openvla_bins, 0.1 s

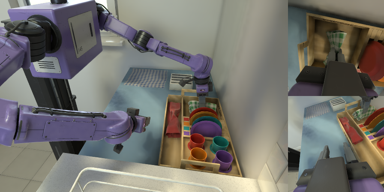R -13 88 696, 31 2 95, 94 17 -30, 48. L 282 40 884, 17 84 51, -18 53 -83, 10. Base. Camera 1405, -2 -84 -54

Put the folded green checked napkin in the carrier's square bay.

128 128 128 128 128 128 130 128 128 127 128 128 128 22 128 128 128
